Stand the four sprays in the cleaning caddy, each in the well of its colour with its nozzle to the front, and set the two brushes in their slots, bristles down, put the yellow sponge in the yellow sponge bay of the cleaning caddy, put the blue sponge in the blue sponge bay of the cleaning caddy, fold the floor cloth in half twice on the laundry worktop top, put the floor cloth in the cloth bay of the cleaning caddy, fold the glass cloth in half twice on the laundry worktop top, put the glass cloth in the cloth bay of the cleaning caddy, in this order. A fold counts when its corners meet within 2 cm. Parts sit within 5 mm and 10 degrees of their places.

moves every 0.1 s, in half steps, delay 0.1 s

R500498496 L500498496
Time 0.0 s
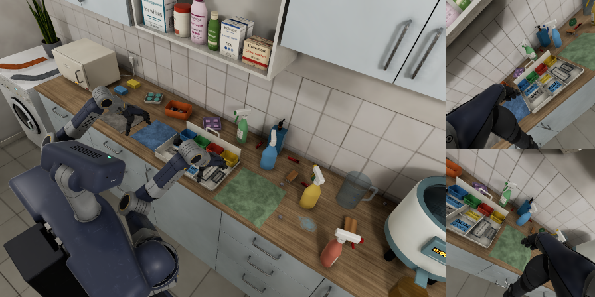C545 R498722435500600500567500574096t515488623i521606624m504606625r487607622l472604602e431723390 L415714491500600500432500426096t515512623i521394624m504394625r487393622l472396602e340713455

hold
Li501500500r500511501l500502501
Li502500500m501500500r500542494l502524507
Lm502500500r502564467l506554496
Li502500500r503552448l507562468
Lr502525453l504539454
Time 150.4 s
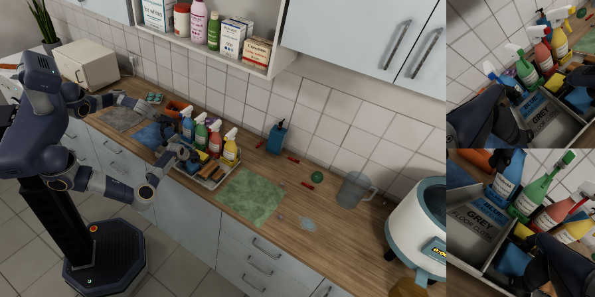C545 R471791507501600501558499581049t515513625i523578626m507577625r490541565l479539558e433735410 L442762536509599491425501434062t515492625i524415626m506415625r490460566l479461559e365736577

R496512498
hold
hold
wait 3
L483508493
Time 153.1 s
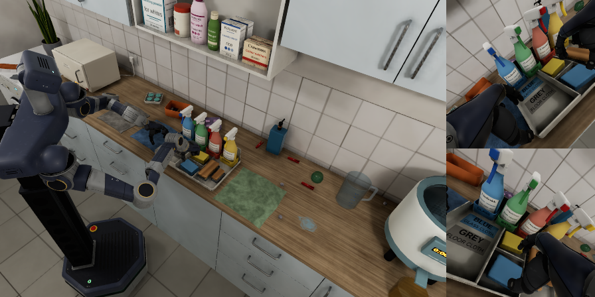C545 R471774507496600505568499574062t515508625i523585626m507585625r490541566l479539559e435729409 L427771533509599491425501434062t515492625i524415626m506415625r490460566l479461559e353743578

B481524507
B475532508
B470539510
L496500503500502500500 B465544512
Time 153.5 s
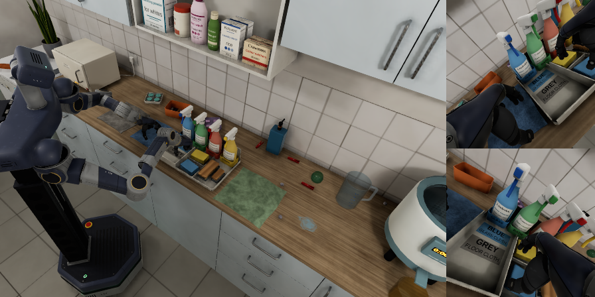C545 R458774519496600505566499575062t515508625i523585626m507585625r490541566l479539559e426729418 L413771544509599492426501433062t515492625i524415626m506415625r490460566l479461559e341743586

B462548513
B460550514
B460551515
B460551514
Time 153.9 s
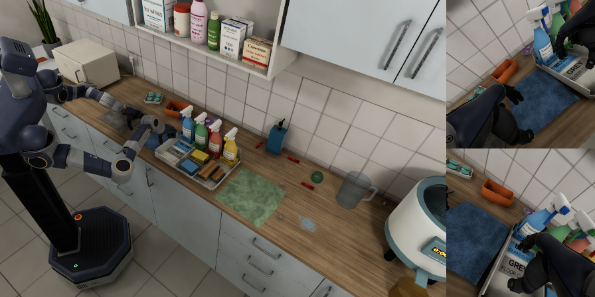C545 R434774541496600504563499578062t515508625i523585626m507585625r490541566l479539559e406729438 L388771565509599492428501430062t515492625i524415626m506415625r490460566l479461559e315743602

B461550514
B463547513
B466543512
B470537510
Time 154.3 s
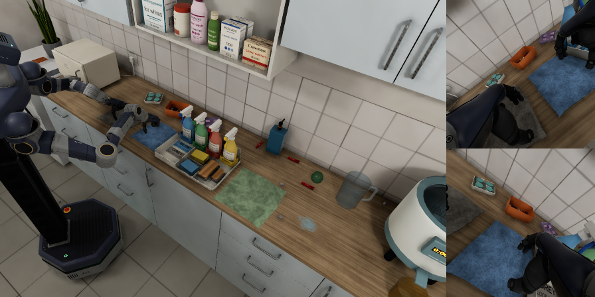C545 R411774560496600504560499580062t515508625i523585626m507585625r490541566l479539559e385729459 L364771582509599492431501427062t515492625i524415626m506415625r490460566l479461559e287743619

B476531508
B482523506
B488515504
B495507502
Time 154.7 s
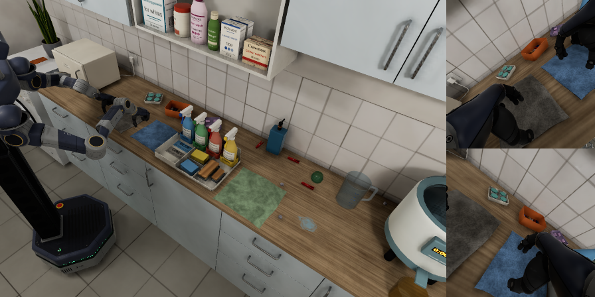C545 R393774574496600504558499582062t515508625i523586626m507585625r490541566l479539559e371729471 L346771595510599492433501426062t515492625i524415626m506415625r490460566l479461559e269743628

hold
B500500500
B499501501
B498503501
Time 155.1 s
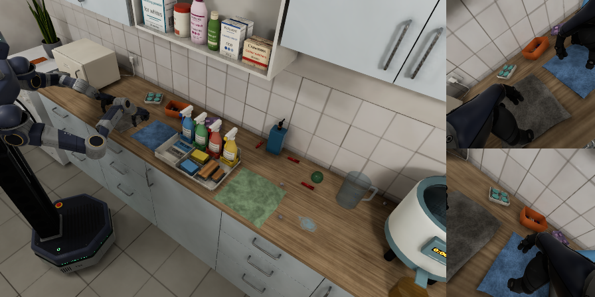C545 R393774574496600504557499582062t515508625i523586626m507585625r490541566l479539559e369729472 L346772595509599493433501425062t515492625i524415626m506415625r490460566l479461559e266743629

B497504501
B497504501
B496504501
B496505501
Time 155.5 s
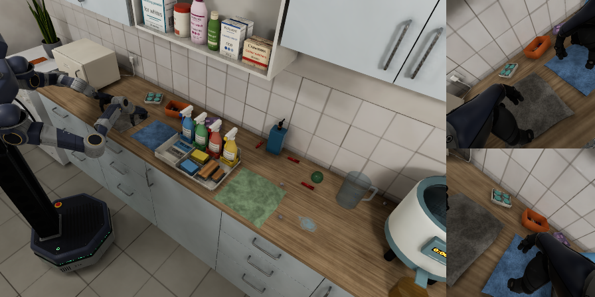C545 R390774576496600504557499582062t515508625i523585626m507585625r490541566l479539559e367729474 L343771597510599493434501425062t515492625i524415626m506415625r490460566l479461559e264743630

B496506501
B496506502
B495506502
B494507502
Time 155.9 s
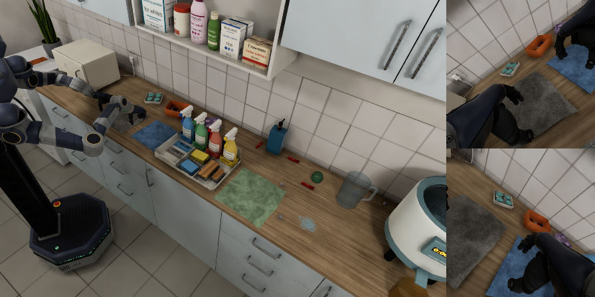C545 R388774578496600504557499582062t515508625i523585626m507585625r490541566l479539559e365729476 L340771598510599493434501425062t515492625i524415626m506415625r490460566l479461559e261743632

B494508502
B494508502
B494508502
B494508502
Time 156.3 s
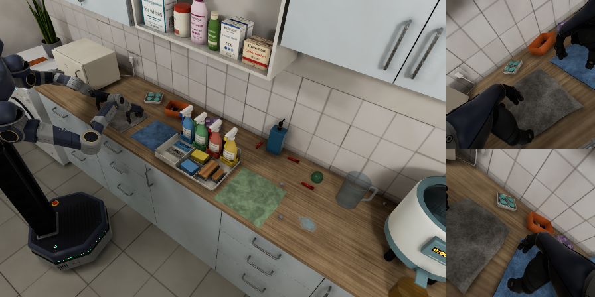C545 R383774581496600504556499583062t515508625i523585626m507585625r490541566l479539559e362729479 L335771601510599493434501425062t515492625i524415626m506415625r490460566l479461559e256743634

B494508502
B493508503
B493509503
B493509502
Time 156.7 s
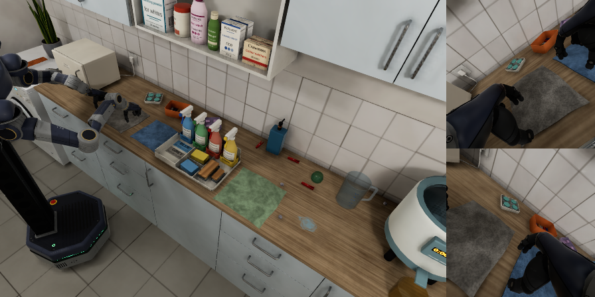C545 R379774585496600504555499583062t515508625i523586626m507585625r490541566l479539559e358729482 L331771604510599493435501424062t515492625i524415626m506415625r490460566l479461559e252743636

B494508502
B494508502
B494508502
B494507502
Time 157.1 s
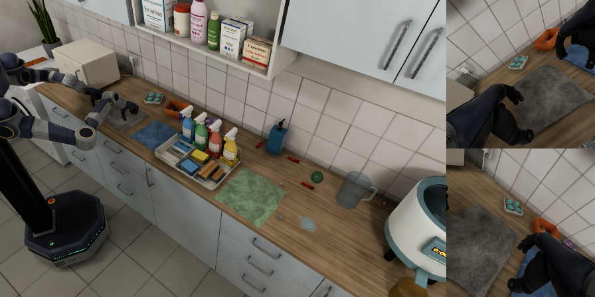C545 R374774588496600504555499584062t515508625i523585626m507585625r490541566l479539559e354729485 L326771607510599493435501424062t515492625i524415626m506415625r490460566l479461559e247743639

B495507502
B495507502
B495506502
B496505502
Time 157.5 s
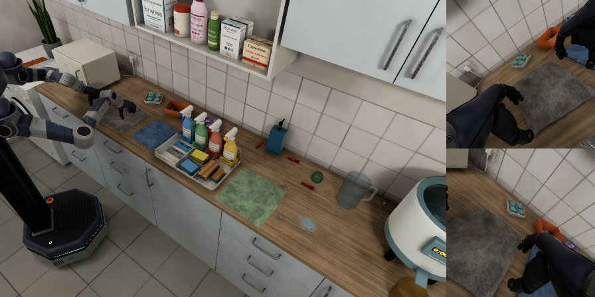C545 R370774590496600504554499584062t515508625i523585626m507585625r490541566l479539559e351729487 L322771609510599493436501423062t515492625i524415626m506415625r490460566l479461559e242743641

B496505501
B496505501
B497504501
B498503501
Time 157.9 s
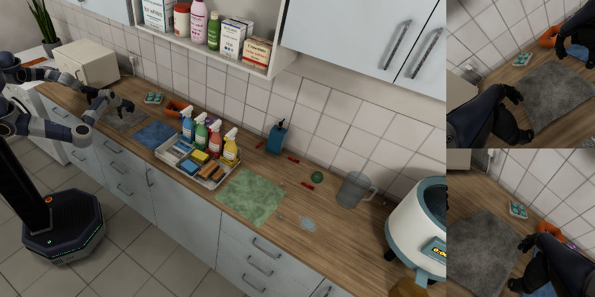C545 R368774592496600504554499584062t515508625i523586626m507585625r490541566l479539559e348729489 L319771611510599493436501423062t515492625i524415626m506415625r490460566l479461559e239743642

B498502501
B499502500
hold
hold
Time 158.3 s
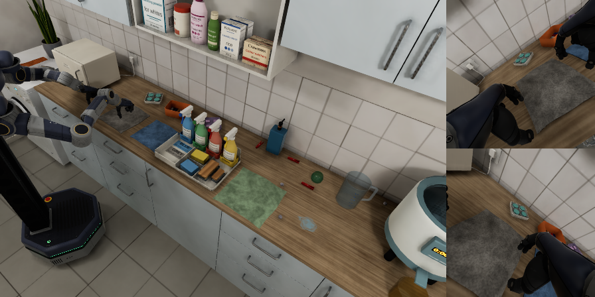C545 R366774593496600504554499584062t515508625i523585626m507585625r490541566l479539559e347729490 L318771612510599493436501423062t515492625i524415626m506415625r490460566l479461559e238743643

hold
hold
hold
hold
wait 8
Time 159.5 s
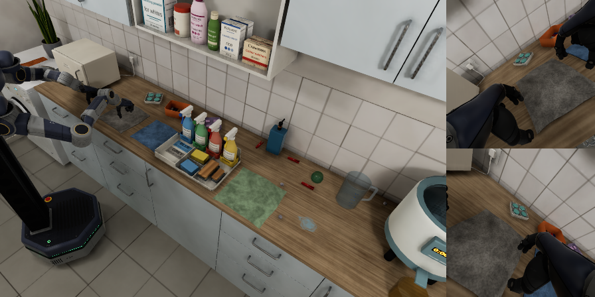C545 R367774593496600504554499584062t515508625i523586626m507585625r490541566l479539559e347729490 L318771612510599493436501423062t515492625i524415626m506415625r490460566l479461559e238743643

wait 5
B499499503
B496497514
B492493530
B489490542
B489489541
